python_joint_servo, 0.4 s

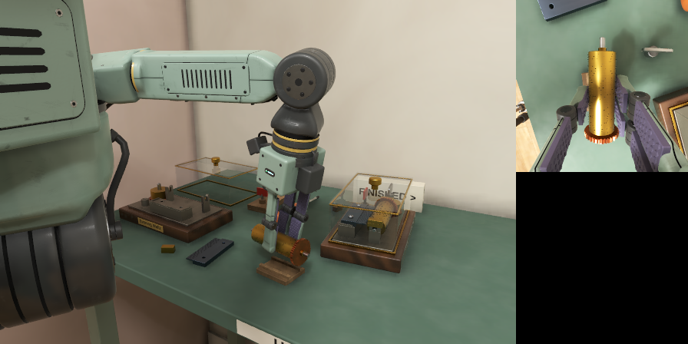R joints -54 106 76 133 76 99 -153, 565 -46 884, 9 20 -98, 95 -31 2, 29. Torso joints 594. Base. Camera 80 -282 1143, 84 47 -28, 48 -88 -3
arm.servo_j([-0.936, 1.857, 1.334, 2.327, 1.320, 1.728, -2.664])
arm.gripper.move(0.029)
torso.move(0.594)
base.move(0.000, 0.000, 0.000)

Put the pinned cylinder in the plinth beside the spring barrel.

arm.servo_j([-1.114, 1.845, 1.219, 2.378, 1.400, 1.715, -2.062])
arm.gripper.move(0.000)
